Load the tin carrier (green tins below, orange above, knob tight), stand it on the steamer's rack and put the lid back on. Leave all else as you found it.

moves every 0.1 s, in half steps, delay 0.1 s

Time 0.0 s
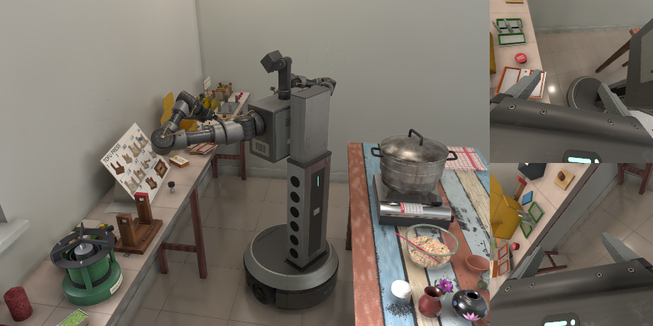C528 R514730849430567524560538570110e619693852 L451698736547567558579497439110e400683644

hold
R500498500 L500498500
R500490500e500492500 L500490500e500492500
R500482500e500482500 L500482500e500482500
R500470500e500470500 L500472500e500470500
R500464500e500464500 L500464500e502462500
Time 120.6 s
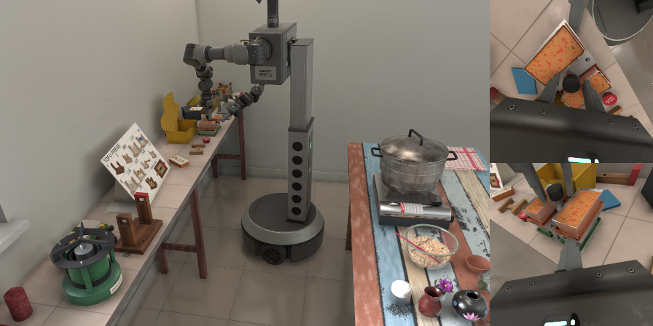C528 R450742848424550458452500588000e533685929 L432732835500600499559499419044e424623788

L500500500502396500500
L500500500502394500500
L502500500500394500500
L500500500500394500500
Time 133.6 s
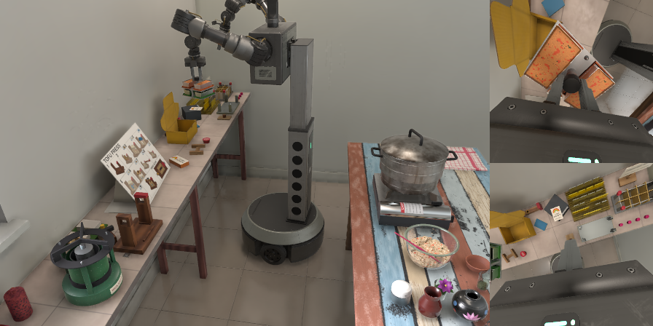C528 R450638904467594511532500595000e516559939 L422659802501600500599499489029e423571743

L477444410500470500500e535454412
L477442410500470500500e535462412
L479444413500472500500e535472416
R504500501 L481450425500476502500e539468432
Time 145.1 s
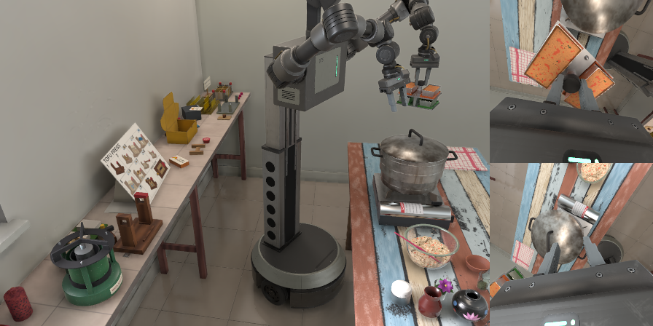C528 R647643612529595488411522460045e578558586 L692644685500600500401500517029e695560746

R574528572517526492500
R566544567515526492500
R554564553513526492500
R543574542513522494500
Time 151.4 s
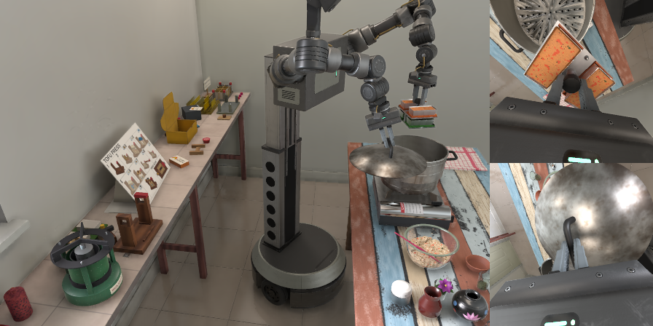C528 R624664571531594486406533512011e548578561 L685660666500600500450500586029e696566723

L468496421
L463496409
L462496404
L462496404
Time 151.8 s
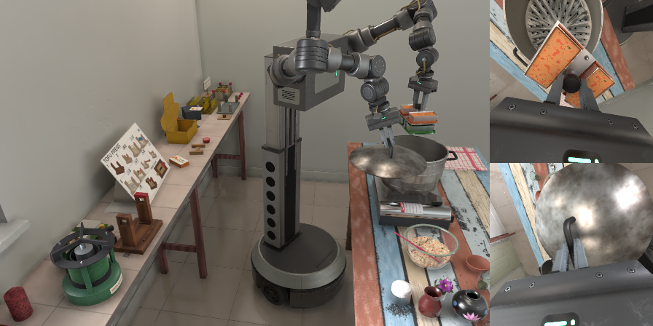C528 R624664571531594486406533512011e548578561 L679661649500600500450500586029e690568707

L463500409
L468514419
L473530430
L481552455
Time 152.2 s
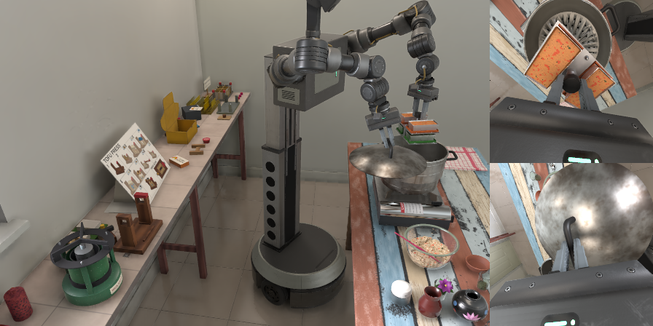C528 R624664571531594486406533512011e548578561 L673665632500600500450500586029e682573691

L491566479
L498574498e503550474
L499574504e504548480
L499572506e506550483
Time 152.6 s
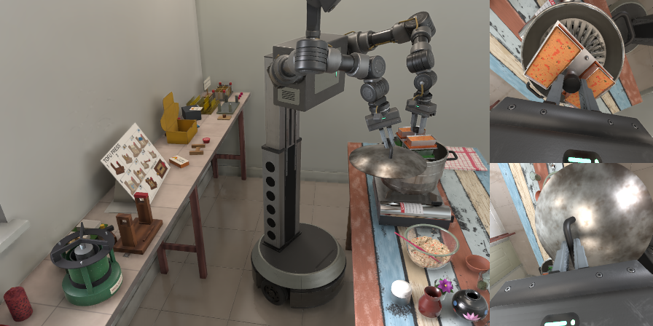C528 R624664571531594486406533512011e548578561 L672681629500600500450500587029e682584685

L499570506e506554483
L498560504e504544486
L498548504e500538486
L498530504e501526492
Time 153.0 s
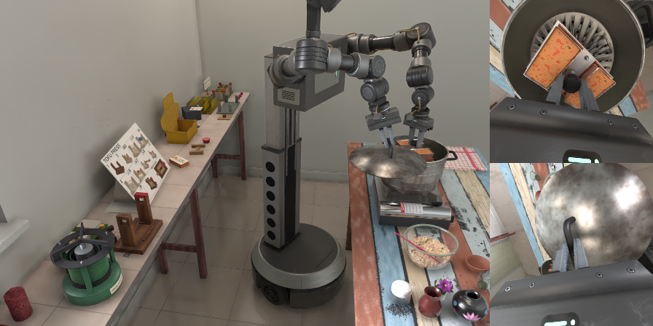C528 R624664570531594486406533512011e548578561 L672695629500600500450500586029e683594682

L498518502e499516494
L498508504e499508496
L498504504e497502496
L498500504e498502498
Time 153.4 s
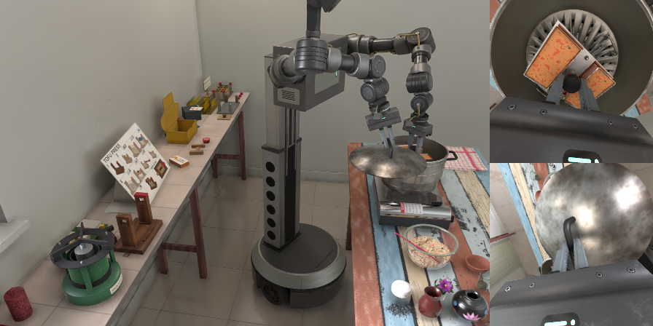C528 R624664571531594486406533512011e548578561 L672699629500600500450500587029e683596681

Le498504498
hold
hold
hold
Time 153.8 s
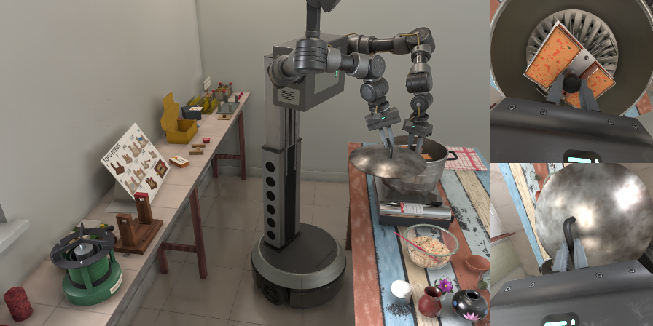C528 R624664571531594486406533512011e548578561 L672699629500600500450500587029e683596681

L498508504500500500521
hold
hold
hold
hold
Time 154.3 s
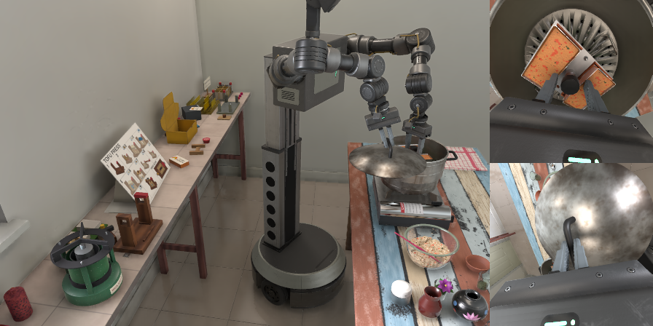C528 R624664571531594486406533512011e548578561 L672700629500600500450500587050e683597681

L500500500
R505498509 L500490500
R517498522500498500500 L500474500
R535500543500494500500 L500448502
R552500563500492500500 L501424504
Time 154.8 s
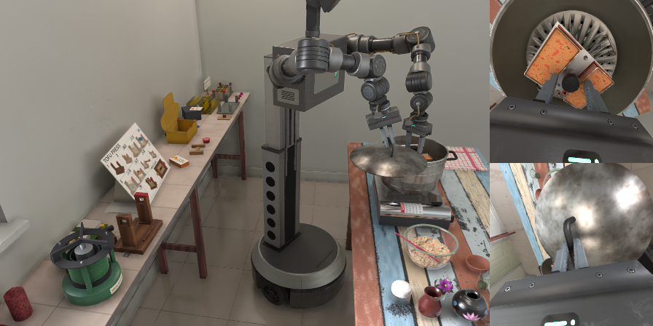C528 R627664575532594486406533511011e552578563 L671695629500600500450500587050e683594682

R565502577500490500500e583486531 L510412515498496498500
R570502583500488500500e590486538 L520414537495490495500
R570502583500488500500e588490541 L534434565491482493500
R572500586500488500500 L544456584489476493500
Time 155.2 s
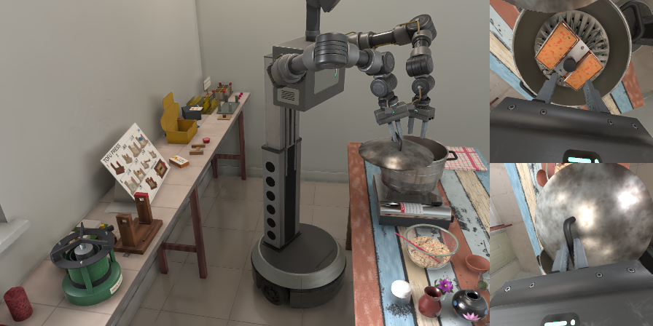C528 R640665590532594489406533503011e569575569 L675679635503600496445505583050e687582692

R572500588500488500500 L550476597489472491500e552468599
R570502585500488500500 L552482599487472490500e546474601
R568502583500488498500 L550484599487472490500
R568502581500488498500 L550482599487470490500
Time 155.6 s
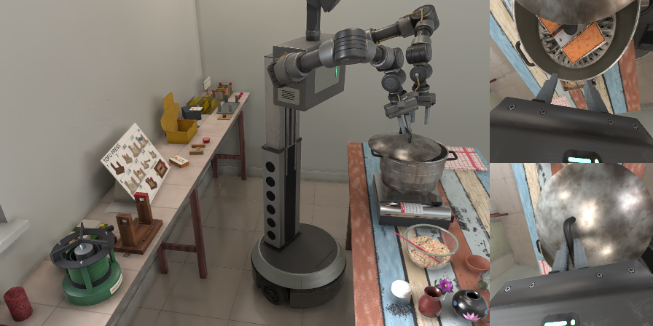C528 R654666607533594491406533496011e586576580 L685675655511599489431516570050e697576712

R568500581500488498500 L550482599489470491500
R570502583500488500500e572504570 L552482599489470491500
R565510577500490500500e564508567 L550482597489472491500
R556524568500492500500 L548484595489474489500
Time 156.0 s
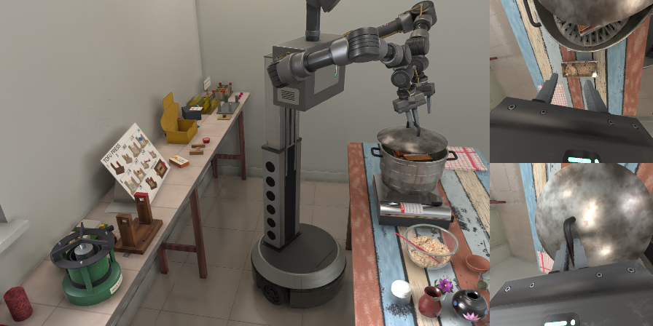C528 R668666622533594494406533488011e600577592 L695672674520597484419526553050e703575734

R536540547500494498500 L542486582489478491500e513514600
R517550522500496498500 L531488560493482493500e512520578
R504548502 L520492537497488496500
R499534496 L512494520499492496500
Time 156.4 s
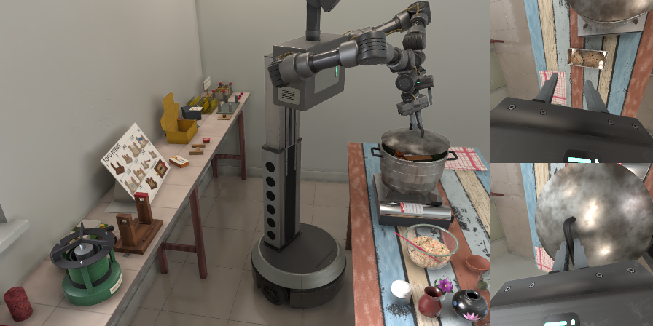C528 R673675629534594495407533486011e607584597 L702669687527594481415533541050e705578750

R497516496 L507496511
hold
R498498502
hold
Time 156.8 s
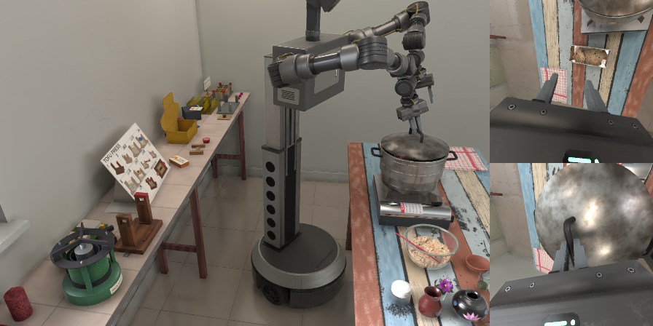C528 R673678628534594495407533486011e607586597 L703669689529594481415534539050e705578752

hold
hold
L498500498
R500500498 L500500498
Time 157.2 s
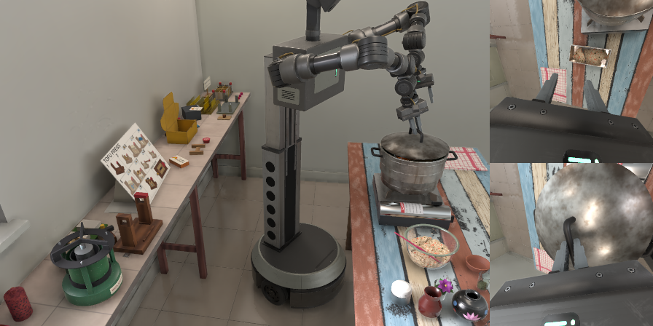C528 R673678628534594495407533486011e607586597 L703669689529594481415534539050e705578752

R500500498 L500502498
hold
hold
hold
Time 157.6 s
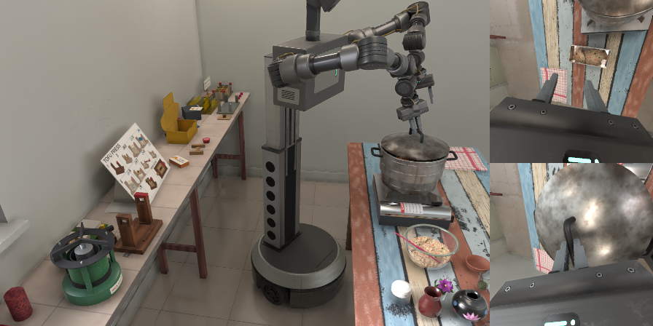C528 R673678628534594495407533486011e607586596 L703669688529594481415534539050e705578752

R500504500
R500510502
R500514502
R500514502
R500510500
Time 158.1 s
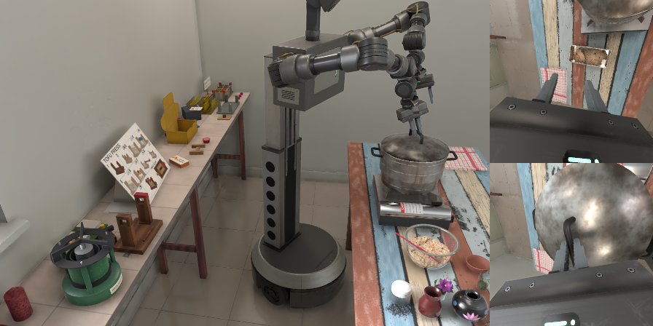C528 R673680628534594495407533486011e608588597 L703669688529594481415534539050e705578752

R498508500
hold
hold
hold
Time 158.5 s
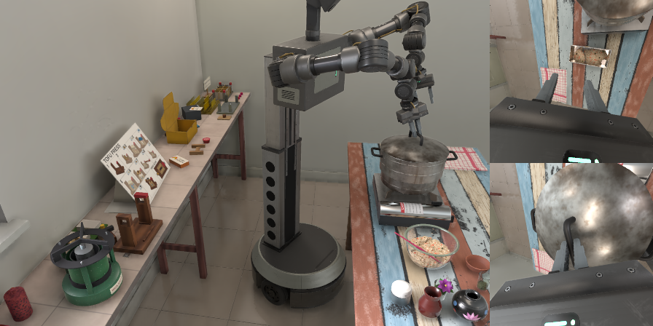C528 R673681628534594495407533486011e608588596 L703669688529594481415534539050e705578752

hold
R500504500500500500534
hold
hold
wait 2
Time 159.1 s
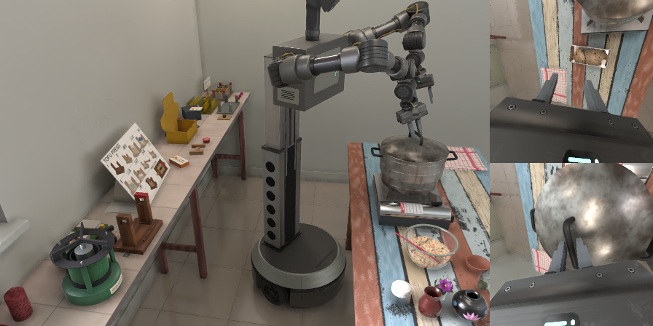C528 R673682628534594495407533486034e608589596 L703669688529594481415534539050e705578752

hold
hold
hold
R496492499
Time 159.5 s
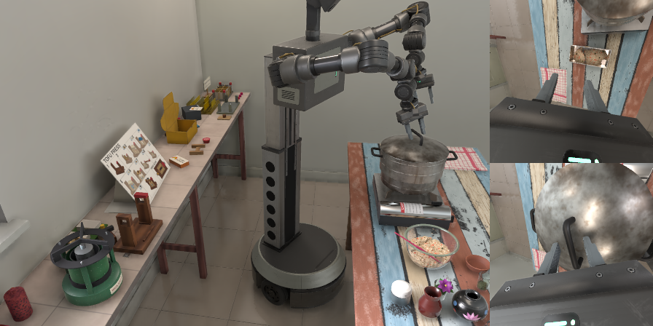C528 R673682628534594495407533486045e608589596 L703669688529594481415534539050e705578752

R492478501
R484454502
R475432503
R467416504e468434498
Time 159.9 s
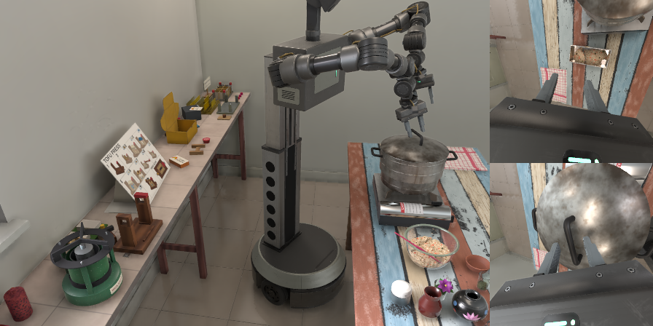C528 R671676629534594495407533486045e605583595 L703669688529594481415534539050e705578752

R465410506e464428501
R469414506
R475430503
R484452502
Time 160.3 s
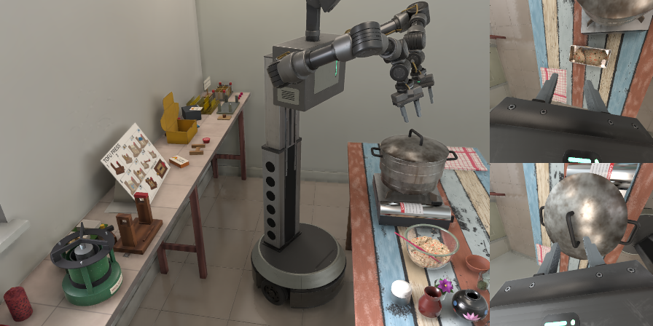C528 R665659630535594495407534486045e598570595 L703669688529594481415534539050e705578752

R490472501
R494486501
hold
hold
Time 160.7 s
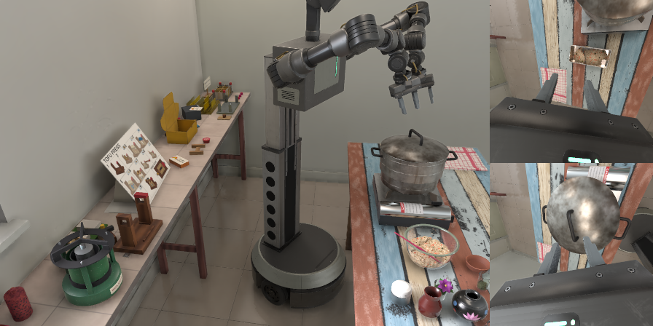C528 R663653630534594495407533486045e596568595 L703669688529594481415534539050e705578752

hold
hold
hold
R502502500
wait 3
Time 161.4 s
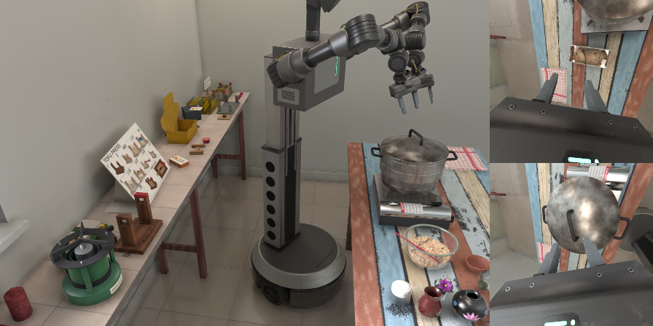C528 R663654630534594495407533486045e596568595 L703669688529594481415534539050e705578752

hold
hold
hold
hold
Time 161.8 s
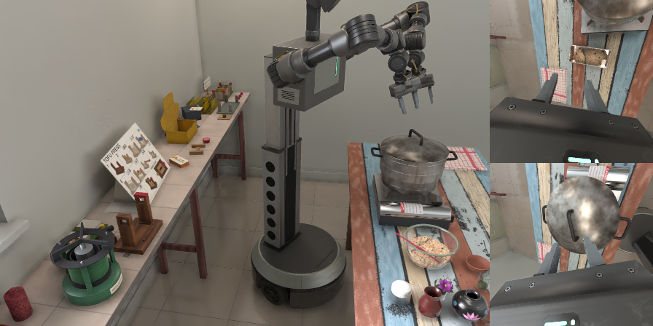C528 R663654630534594495407533486045e596568595 L703669688529594481415534539050e705578752

hold
hold
hold
hold
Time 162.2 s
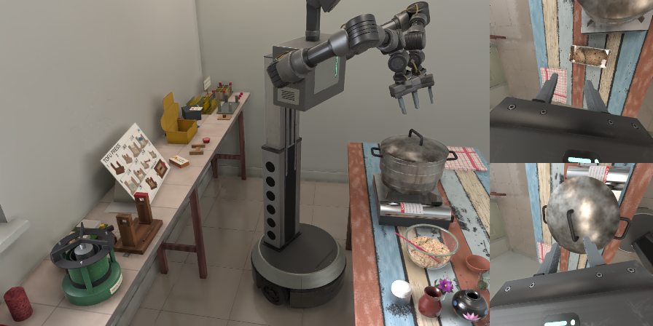C528 R663654630534594495407533486045e596568595 L703669688529594481415534539050e705578752

done
